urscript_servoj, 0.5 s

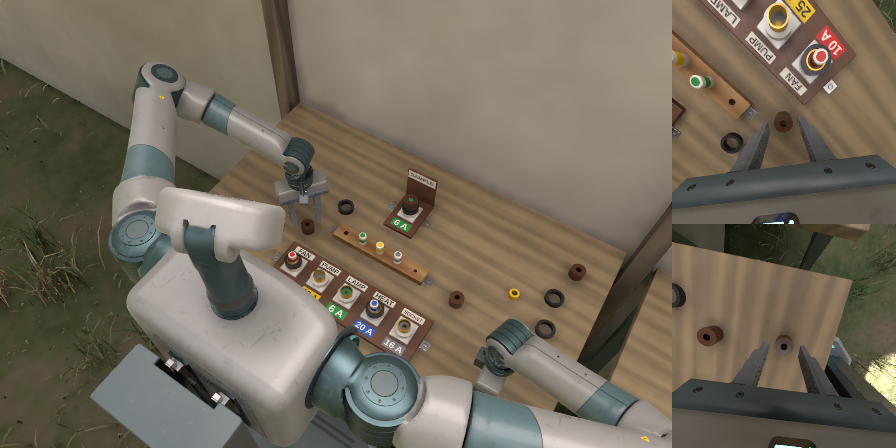R joints 86 73 -122 139 60 -68 -19, 340 -358 59, 0 0 -100, -100 -3 0, 55. L joints 90 47 -120 118 76 -64 127, 499 252 58, 0 0 -100, -79 61 0, 55. Torso joints 823. Base. Camera -150 -356 1292, 45 35 -82, 56 -83 -4
servoj([1.4942, 1.2801, -2.1373, 2.4313, 1.0440, -1.1853, -0.3402]) # right
rq_move(146) # right
servoj([1.5774, 0.8144, -2.0939, 2.0520, 1.3178, -1.1112, 2.2112]) # left
rq_move(146) # left
set_torso([0.823])
set_base([0.000, 0.000, 0.0000])

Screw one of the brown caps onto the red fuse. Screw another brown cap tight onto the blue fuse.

servoj([1.4201, 1.2436, -2.1509, 2.3802, 0.9721, -1.1328, -0.3147]) # right
servoj([1.5163, 0.7966, -2.0999, 2.0108, 1.2685, -1.0787, 2.2161]) # left
set_base([0.000, 0.000, 0.0001])
